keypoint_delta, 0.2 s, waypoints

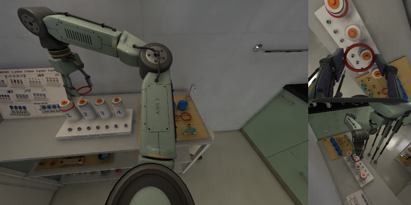R -336 292 390, 1 100 -1, 44 0 90, 66. Base. Head -5 45. Camera 548, 0 71 71, 100 0 0

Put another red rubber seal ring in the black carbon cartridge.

R464502500503500510493500494 B500500500
